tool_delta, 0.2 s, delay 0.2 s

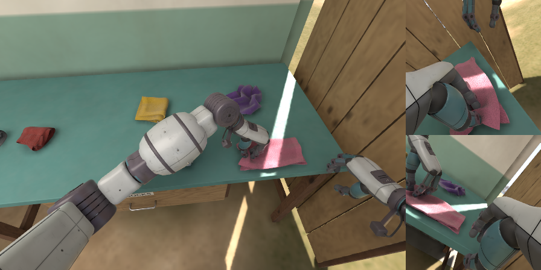R 418 572 281, -3 94 34, -10 -35 93, 35, tips 21 30 153, 30 86 154, 6 86 154. L 176 624 407, 3 100 0, -99 3 -10, 6, tips 21 -43 155, 30 -68 156, 6 -70 155. Base. Head -6 52. Camera 1450, 0 78 62, 100 0 0

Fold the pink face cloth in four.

R500500501500500500501t500500500i500500500m500500500 L500498503500500500494t500498499i500506499m500509500 B500500500 E500500
